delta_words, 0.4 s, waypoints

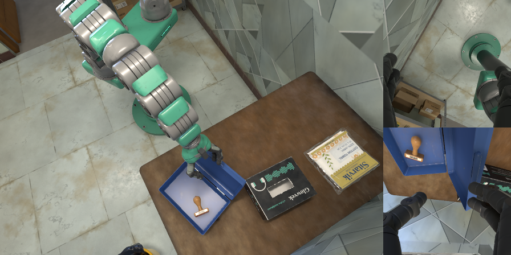R -16 696 157, 28 91 -30, 72 1 70, 56, tips 0 -37 146, 12 36 147, -12 36 146. L 106 549 1183, 0 100 0, -51 0 -86, 126, tips 0 75 145, 12 -74 147, -12 -74 147. Camera 956, -9 91 40, 100 10 0

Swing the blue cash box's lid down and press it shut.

R right 34 down 14 away 42 tipaway 3 ccw 3 tipleft 3t500500500i500499500m500500500 L right 0
